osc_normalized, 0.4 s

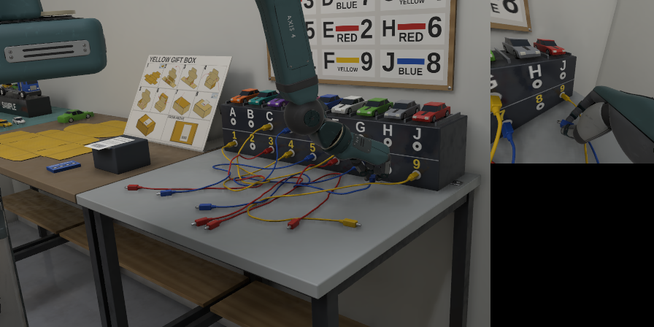R 673 -49 42, 41 40 -82, 70 -71 0, 0, tips 16 36 124, 16 57 125, 7 44 67. Base. Camera -28 -909 407, 41 87 -28, 89 -44 -7

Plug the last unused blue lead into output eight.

[0.019, 0.025, 0.055, 0.000, -0.002, 0.007, 1.00, -0.003, -0.050, 0.025, -0.009, 0.041, 0.028, 0.000, 0.004, -0.015, 0.000, 0.000, 0.000]
